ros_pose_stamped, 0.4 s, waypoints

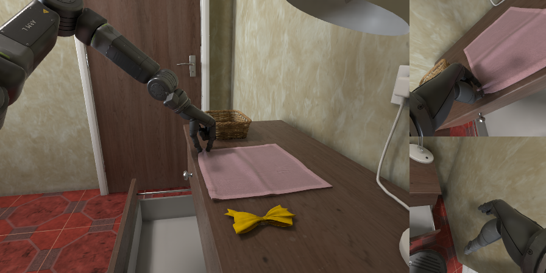R 363 64 1114, 0 0 -100, 100 0 0, 96, tips 15 -12 123, 21 106 124, 4 106 125, -13 107 122, -28 104 102. L 210 691 817, 2 3 -100, -69 -72 -4, 1, tips 15 -34 125, 16 -58 126, 6 -43 74, -10 -40 66, -21 -39 59. Camera 619 141 1088, -56 76 -32, 81 59 -1
right_pose: {position: {x: 0.3628, y: 0.0644, z: 1.1142}, orientation: {x: 0.707, y: 0.707, z: 0.000, w: 0.000}}
right_gripper: {position: 0.0960}
right_thumb: {thumb_x: 0.0149, thumb_y: -0.0120, thumb_z: 0.1231}
right_index: {index_x: 0.0211, index_y: 0.1056, index_z: 0.1242}
right_middle: {middle_x: 0.0039, middle_y: 0.1063, middle_z: 0.1253}
right_ring: {ring_x: -0.0126, ring_y: 0.1067, ring_z: 0.1216}
right_little: {little_x: -0.0282, little_y: 0.1043, little_z: 0.1022}
left_pose: {position: {x: 0.2096, y: 0.6907, z: 0.8173}, orientation: {x: -0.927, y: 0.374, z: -0.007, w: 0.016}}
left_gripper: {position: 0.0013}
left_thumb: {thumb_x: 0.0149, thumb_y: -0.0344, thumb_z: 0.1250}
left_index: {index_x: 0.0159, index_y: -0.0581, index_z: 0.1264}
left_middle: {middle_x: 0.0061, middle_y: -0.0434, middle_z: 0.0741}
left_ring: {ring_x: -0.0098, ring_y: -0.0400, ring_z: 0.0660}
left_little: {little_x: -0.0212, little_y: -0.0390, little_z: 0.0594}

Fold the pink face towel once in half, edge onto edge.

right_pose: {position: {x: 0.3628, y: 0.0647, z: 1.1143}, orientation: {x: 0.707, y: 0.707, z: 0.000, w: 0.000}}
left_pose: {position: {x: 0.2118, y: 0.6928, z: 0.8150}, orientation: {x: -0.927, y: 0.374, z: -0.007, w: 0.015}}
left_gripper: {position: 0.0000}
left_thumb: {thumb_x: 0.0151, thumb_y: -0.0365, thumb_z: 0.1248}
left_index: {index_x: 0.0173, index_y: -0.0481, index_z: 0.1248}
left_middle: {middle_x: 0.0060, middle_y: -0.0434, middle_z: 0.0742}
left_ring: {ring_x: -0.0098, ring_y: -0.0400, ring_z: 0.0652}
left_little: {little_x: -0.0209, little_y: -0.0390, little_z: 0.0592}
